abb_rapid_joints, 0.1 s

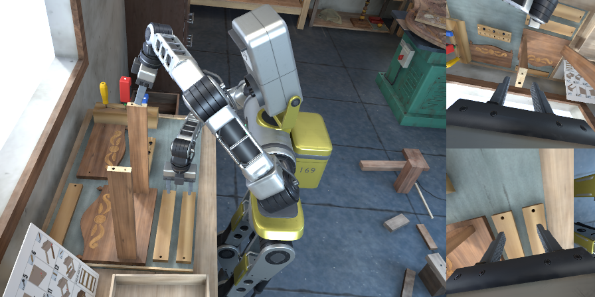R joints 40 32 -71 121 -131 101 -10, 298 -87 72, 0 0 -100, -100 3 0, 65. L joints 138 -11 -110 65 -49 83 66, 432 -111 462, 27 -1 -96, 2 100 0, 44. Torso joints 465. Base. Camera 282 883 1166, -9 -74 -67, -99 2 11
T_ROB_R: MoveAbsJ [40.1,31.8,-71.4,120.9,-131.3,100.6,-10.2], vmax, fine, tool0;
T_ROB_R: g_MoveTo 64.8;
T_ROB_L: MoveAbsJ [138.4,-10.7,-110.2,64.7,-49.5,82.6,65.6], vmax, fine, tool0;
T_ROB_L: g_MoveTo 43.8;
Set_torso [464.9];
Set_base [0.0,0.0,0.0];

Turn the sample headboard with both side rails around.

T_ROB_R: MoveAbsJ [40.1,31.8,-71.4,120.8,-131.2,100.6,-10.2], vmax, fine, tool0;
T_ROB_L: MoveAbsJ [137.8,-10.8,-110.6,64.9,-49.8,81.9,65.8], vmax, fine, tool0;
Set_base [-0.1,-0.1,0.0];
